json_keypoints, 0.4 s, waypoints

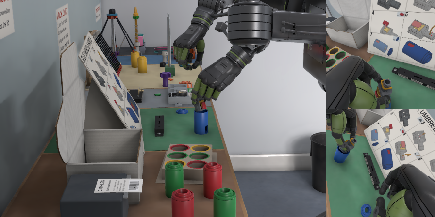R 439 -108 139, 0 0 -100, 70 71 0, 0, tips 17 37 106, 19 57 108, 7 44 74, -10 40 66, -21 40 59. L 426 66 95, 36 -32 -88, -67 -74 -1, 13, tips 15 -27 124, 16 -65 125, 6 -45 62, -10 -43 56, -22 -42 51. Base. Camera 504 1505 486, 2 -96 -28, -100 -1 -2
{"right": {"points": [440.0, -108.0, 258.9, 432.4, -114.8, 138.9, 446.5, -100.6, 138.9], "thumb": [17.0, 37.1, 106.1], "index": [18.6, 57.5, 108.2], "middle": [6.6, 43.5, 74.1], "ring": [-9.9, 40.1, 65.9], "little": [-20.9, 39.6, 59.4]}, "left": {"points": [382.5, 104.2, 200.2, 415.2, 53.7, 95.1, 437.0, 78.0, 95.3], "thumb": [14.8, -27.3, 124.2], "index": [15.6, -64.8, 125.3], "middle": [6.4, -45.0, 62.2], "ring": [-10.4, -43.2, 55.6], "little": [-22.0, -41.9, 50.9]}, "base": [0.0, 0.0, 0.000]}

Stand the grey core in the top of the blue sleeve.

{"right": {"points": [440.2, -108.2, 258.5, 432.5, -115.1, 138.5, 446.9, -100.6, 138.4], "thumb": [17.1, 37.2, 106.0], "index": [18.5, 56.8, 107.3], "middle": [6.6, 43.4, 74.1], "ring": [-9.9, 40.2, 65.6], "little": [-21.3, 39.9, 58.4]}, "left": {"points": [374.7, 110.6, 192.6, 419.5, 58.2, 93.8, 432.9, 73.1, 94.0], "thumb": [17.0, -44.1, 119.1], "index": [18.2, -48.6, 120.2], "ring": [-10.6, -43.5, 55.4], "little": [-21.3, -40.9, 51.8]}, "base": [-0.3, -0.6, 0.000]}
